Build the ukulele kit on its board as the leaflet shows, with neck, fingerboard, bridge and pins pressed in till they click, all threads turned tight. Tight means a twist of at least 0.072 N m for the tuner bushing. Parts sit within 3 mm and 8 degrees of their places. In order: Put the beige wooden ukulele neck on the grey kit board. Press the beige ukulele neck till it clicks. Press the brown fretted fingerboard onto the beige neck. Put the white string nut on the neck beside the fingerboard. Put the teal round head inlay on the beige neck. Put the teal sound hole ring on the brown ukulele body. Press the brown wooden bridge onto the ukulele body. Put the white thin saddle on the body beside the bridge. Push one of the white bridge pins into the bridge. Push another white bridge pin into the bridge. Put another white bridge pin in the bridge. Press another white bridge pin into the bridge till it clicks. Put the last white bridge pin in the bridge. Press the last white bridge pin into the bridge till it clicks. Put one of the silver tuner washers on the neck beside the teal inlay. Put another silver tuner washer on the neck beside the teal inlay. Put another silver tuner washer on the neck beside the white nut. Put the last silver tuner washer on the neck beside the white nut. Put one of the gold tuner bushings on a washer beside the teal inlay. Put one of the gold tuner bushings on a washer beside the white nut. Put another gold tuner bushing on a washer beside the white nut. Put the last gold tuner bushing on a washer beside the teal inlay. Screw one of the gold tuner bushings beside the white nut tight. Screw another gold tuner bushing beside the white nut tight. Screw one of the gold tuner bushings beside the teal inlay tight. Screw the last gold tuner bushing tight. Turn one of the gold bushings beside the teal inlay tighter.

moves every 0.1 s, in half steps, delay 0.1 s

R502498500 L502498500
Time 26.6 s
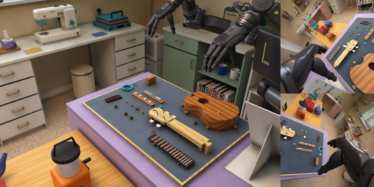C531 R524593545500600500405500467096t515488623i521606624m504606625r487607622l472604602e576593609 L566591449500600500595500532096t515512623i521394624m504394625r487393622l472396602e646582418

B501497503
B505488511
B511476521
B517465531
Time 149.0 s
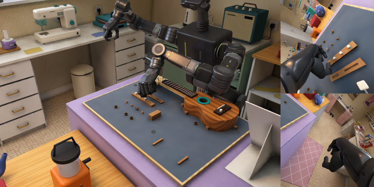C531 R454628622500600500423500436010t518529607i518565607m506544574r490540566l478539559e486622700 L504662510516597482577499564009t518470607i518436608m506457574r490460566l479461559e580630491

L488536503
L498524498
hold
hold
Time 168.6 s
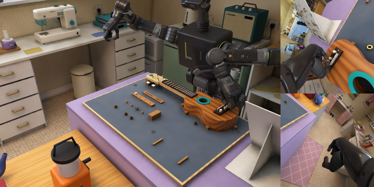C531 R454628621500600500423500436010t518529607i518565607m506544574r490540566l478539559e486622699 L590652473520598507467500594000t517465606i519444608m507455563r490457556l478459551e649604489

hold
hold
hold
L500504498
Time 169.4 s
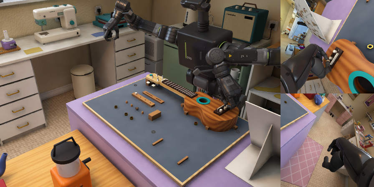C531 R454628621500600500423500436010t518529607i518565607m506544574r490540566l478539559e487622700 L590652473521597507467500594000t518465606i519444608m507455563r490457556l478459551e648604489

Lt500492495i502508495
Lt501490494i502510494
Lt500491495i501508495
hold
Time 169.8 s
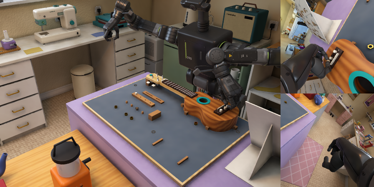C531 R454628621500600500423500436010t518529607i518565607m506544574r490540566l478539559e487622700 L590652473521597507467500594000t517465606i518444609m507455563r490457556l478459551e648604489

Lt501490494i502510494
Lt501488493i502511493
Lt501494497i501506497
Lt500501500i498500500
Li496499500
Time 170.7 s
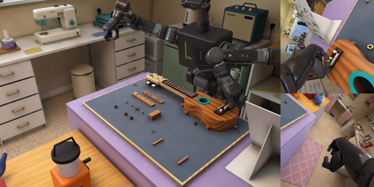C531 R454628621500600500423500436010t518529607i518565607m506544574r490540566l478539559e487622700 L590651473521597507467500594004t517468606i518442609m507455563r490457556l478459551e648604489

Li500497499m500501506r500502506l501502505
Lt501499500m500500506r500501505l500501504
Lm500500506
L500500496m500500505r500500502l500500502
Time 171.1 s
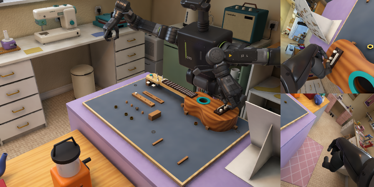C531 R454628621500600500423500436010t518529607i518565607m506544574r490540566l478539559e487622700 L590651473521597507467500594006t517468606i518438608m507456569r490459561l478460555e648604489

L500496496m499500504r500500502
L500494496r500500502
L498496498r500500502l501500502
L498500498i500501500m500500501r500500502
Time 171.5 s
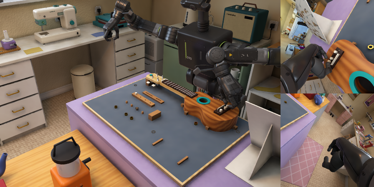C531 R454628621500600500423500436010t518529607i518565607m506544574r490540566l478539559e487622700 L591650473521597507467500594006t518468606i518438608m506456573r490459563l478460557e649604489

hold
Lr500501501l500500501
Lt500495500i501505500r500501501l500501501
Lr500501501
Li500505500
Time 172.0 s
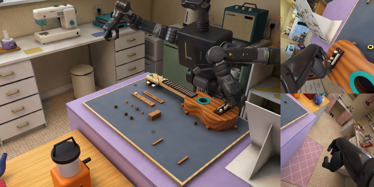C531 R454628621500600500423500436010t518529607i518565607m506544574r490540566l478539559e487622700 L590650473521597507467500594002t518465606i519441608m506456574r490460565l478461559e648603489

Li500505500
Li500505500
Lt500499500i501505500
Lt500498500
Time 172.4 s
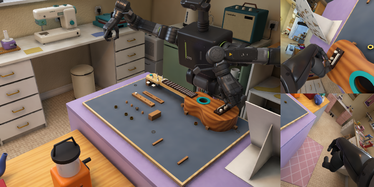C531 R454628621500600500423500436010t518529607i518565607m506544574r490540566l478539559e487622700 L590650473521597507467500594000t518463606i519446608m506456574r490460566l478461559e648603489

Lt500496500
Lt500496500
Lt500498500i500501499
Lt500498498i500503498m500500499r500500499l501499499
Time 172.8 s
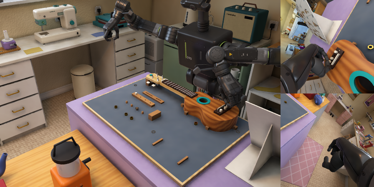C531 R454628621500600500423500436010t518529607i518565607m506544574r490540566l478539559e487622700 L590650473521597507467500594000t518460607i520448609m506456574r490460566l478461559e648603489

Lm500500497r500500497l501499498
Ll501500497
Lm500500497r500500497l500500497
Lm500500497r500499498
L500504496r500499498l500499499
L500508496m500500498
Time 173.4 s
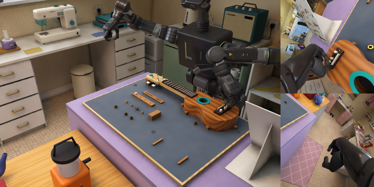C531 R454628621500600500423500436010t518529607i518565607m506544574r490540566l478539559e487622700 L590650473521597507467500594000t517460606i519449608m506456570r490459562l479461556e648604489

L500510496
L498514498
L498516498i500501499
L500518498t501495498i501504498
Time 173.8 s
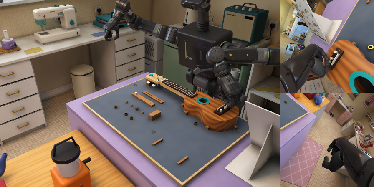C531 R454628621500600500423500436010t518529607i518565607m506544574r490540566l478539559e487622700 L590651473521598507467500594000t517461606i519450607m506456568r490459561l479460555e648604489

L502518498t502490495i502509495l500500499
L502518498t502485492i503514492m500500498r500499498l500499498e516504505
L500522498m500500497r500499497
L500504496m500500497l500499498
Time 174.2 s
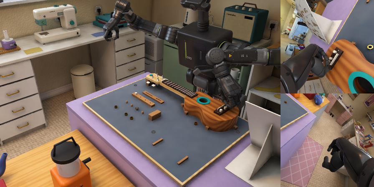C531 R454628622500600500423500436010t518529607i518565607m506544574r490540566l478539559e487622700 L590652473521598506467501594000t517460605i519449606m506456567r490459560l478459554e648603489

Lm500500497r500499497l500499498
Lt502486491m500499498
Li503513491m500499498
Ll500500499
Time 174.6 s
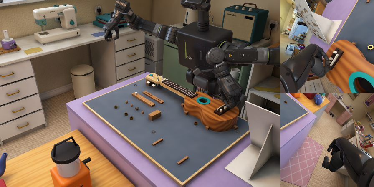C531 R454628621500600500423500436010t518529607i518565607m506544574r490540566l478539559e487622700 L590651472521598507467500594000t517460606i519450607m506456564r490458557l478458552e648603489

hold
L496498502
L488486507502504500500
L463480518502512500500t502487492i502511492m500500501
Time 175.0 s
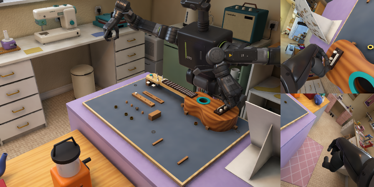C531 R454628621500600500423500436010t518529607i518565607m506544574r490540566l478539559e487622700 L590651473521597507467500594000t517460606i519450607m506455563r490457556l478458551e648602489

L430486534500524500500t501496496i500501497m500502503r500501504l500500502
L400500549500534498500t501506500i499490500m500503507l501503505
L385512558500540498500t500510502i498487501m500501509r500502508l501503507e416452502
L379516560502542500500m500500506e408454509
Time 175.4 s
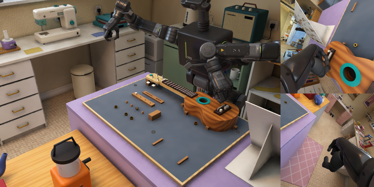C531 R454628621500600500423500436010t518529607i518565607m506544574r490540566l478539559e487622700 L576648480523597503484500599000t518462605i519445606m506458568r490459560l478460554e633594489

L377518563502542502500t499506501m500499504r500501505l500500504e407460513
L377518563502544502500t500502499e405472515
L377518563500544500500m500499502e403476519
L377518563500542500500e405482523
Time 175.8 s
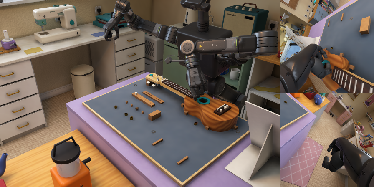C531 R454628621500600500423500436010t518529607i518565607m506544574r490540566l478539559e487622700 L555651491524597498509500600008t517470607i518437608m506457573r490460566l478461559e618589490

L379518562500542502500e405488529
L377518563502544502500e411494531
L377516563502544502500e414496535
L377516561500542502500e416500538
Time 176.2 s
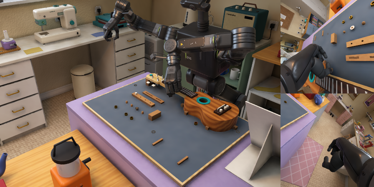C531 R454628621500600500423500436010t518529607i518565607m506544574r490540566l478539559e487622700 L532654504523597491537500593008t518470606i518437608m506456574r490460566l478461560e597588495

L377516563500544502500e418504542
L381520560500542500500
L387520556500540502500
L402526547500534502500
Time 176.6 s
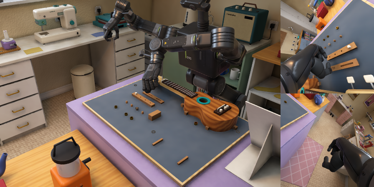C531 R454628621500600500423500436010t518529607i518565607m506544574r490540566l478539559e486622700 L505657518520597484564499577008t518470606i518437608m506456574r490460566l478461560e575592505

R500502496 L422534536500528502500
L449540521500518502500e467514522
L474540507
L492530498
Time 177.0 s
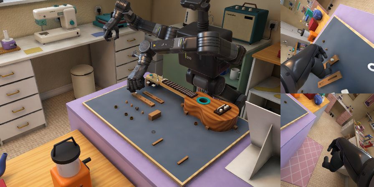C531 R454628621500600500423500436010t518529607i518565607m506544574r490540566l478539559e486622700 L492663525517597482576499565008t518470606i518437608m506456574r490460566l478461560e568596509

L498516496
hold
hold
hold
hold
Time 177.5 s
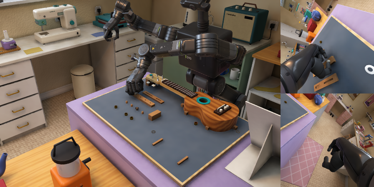C531 R454628621500600500423500436010t518529607i518565607m506544574r490540566l478539559e487622700 L491666525516597481576500565008t518470606i518437608m506456574r490460566l478461560e567598509

L500504498
L500504498502502500500t500498500i500503500
Lt500495500i501505500
Li501505500
Li501505500
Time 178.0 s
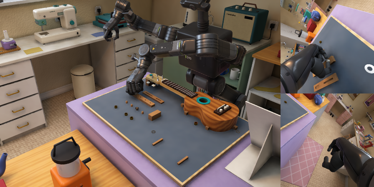C531 R454628621500600500423500436010t518529607i518565607m506544574r490540566l478539559e487622700 L491666525515597482577500564003t518466606i518441608m506456574r490460566l478461560e567598508

Lt500499500i500505500
Lt500503500i500501500
Lt500500499i500502498m500500499r500500499l501500499
Lt501495497i501504497m500500497r500500497l501500497
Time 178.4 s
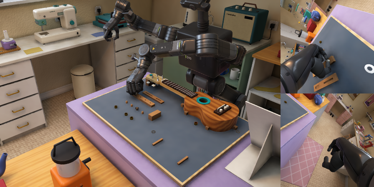C531 R454628621500600500423500436010t518529607i518565607m506544574r490540566l478539559e487622700 L491666525515597482577500564003t517467606i519443608m507456574r490460566l479461559e567598508

Lt501493497i501507496
Li501506497m500500497r500500497l501500497
Lt500493497i501508496m500500497r500500497l501500498
L500498498t500494498i501506497m500500497r500500497l500500498
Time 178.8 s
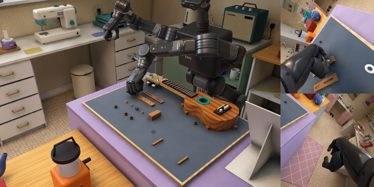C531 R454628621500600500423500436010t518529607i518565607m506544574r490540566l478539559e487622700 L491666525515597482577500564000t518465606i519444607m507456570r490460562l479461556e567598508

L500494498t500497499i501504498m500500497r500500497l500500498
L498488498m500500497r500500497l500500498
L500484496m500500497r500499498l500499498
L506476492500496500500
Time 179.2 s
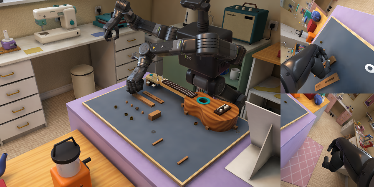C531 R454628621500600500423500436010t518529607i518565607m506544574r490540566l478539559e487622700 L492664525515597482577500564000t517466606i519444608m507456566r491460559l479460553e568597508

L517470483500490500500r499498499
L540472466500478500500
L563476449500466498500e547464482
L586480429500454498500e561462475
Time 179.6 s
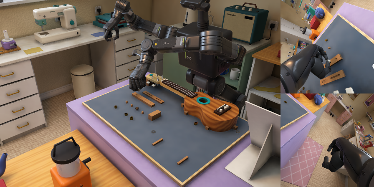C531 R454628621500600500423500436010t518529607i518565607m506544574r490540566l478539559e487622700 L499658520518597484568500573000t517466606i519444608m507456565r490458558l479460553e573593506

L598480421500448498500l500499500e570468468
L604482416502446500500t501496498i501505498m500499498r500499499l500499499e576474466
L606480414502444498500t501495497i501506497r500499498e584476466
L608480414500444498500t501494497e585480470
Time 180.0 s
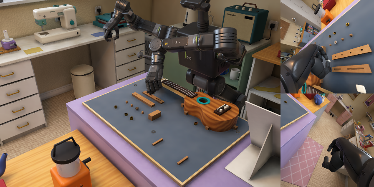C531 R454628621500600500423500436010t518529607i518565607m506544574r490540566l478539559e487622700 L519654505522597492538499592001t518465606i519444608m507455564r490458557l478459552e587589499

L610482414500442498500t501493497i501507496m500500499r500499499e587484471
L608482414500442498500e591488473
L608482414502444498500t501492497i501508496l500499499e591494475
L608482416502444498500e593500477
